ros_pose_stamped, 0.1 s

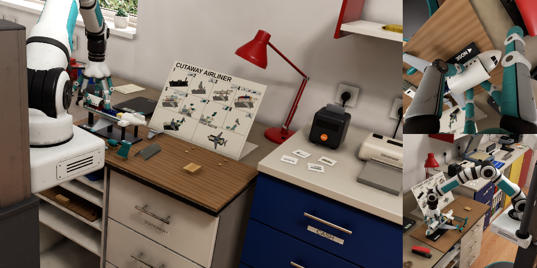R 541 383 128, -1 -1 -100, 99 11 -1, 46, tips 0 -31 146, 99 -32 140, 18 25 146, -18 25 146, -90 -29 145. Base. Camera -449 -786 661, 77 51 -39, 60 -79 13
pose: {position: {x: 0.5405, y: 0.3834, z: 0.1279}, orientation: {x: -0.668, y: -0.745, z: 0.007, w: 0.001}}
gripper: {position: 0.0461}
thumb: {thumb_x: 0.0000, thumb_y: -0.0306, thumb_z: 0.1461}
index: {index_x: 0.0994, index_y: -0.0319, index_z: 0.1405}
middle: {middle_x: 0.0184, middle_y: 0.0254, middle_z: 0.1459}
ring: {ring_x: -0.0183, ring_y: 0.0253, ring_z: 0.1461}
little: {little_x: -0.0898, little_y: -0.0291, little_z: 0.1450}
base: {forward: 0.0000, left: 0.0000, turn_left: 0.000}

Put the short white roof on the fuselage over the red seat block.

pose: {position: {x: 0.5413, y: 0.3840, z: 0.1240}, orientation: {x: -0.667, y: -0.745, z: 0.004, w: -0.001}}
gripper: {position: 0.0317}
thumb: {thumb_x: 0.0000, thumb_y: -0.0183, thumb_z: 0.1408}
index: {index_x: 0.0993, index_y: -0.0318, index_z: 0.1406}
middle: {middle_x: 0.0151, middle_y: 0.0148, middle_z: 0.1419}
ring: {ring_x: -0.0154, ring_y: 0.0152, ring_z: 0.1422}
little: {little_x: -0.0898, little_y: -0.0289, little_z: 0.1446}
base: {forward: 0.0000, left: -0.0001, turn_left: 0.000}
